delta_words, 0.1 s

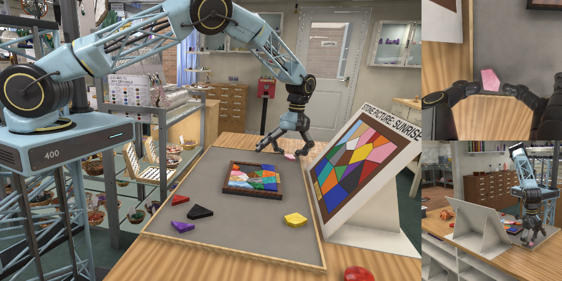R 330 355 984, -2 100 0, -98 -2 20, 40, tips 0 -33 158, 30 124 157, 0 30 160, -30 124 157. Camera 383, 1 30 95, 100 -4 0

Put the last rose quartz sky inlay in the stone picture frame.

R down 6 away 1 close 11t500506500i500500500m500495500r500500500
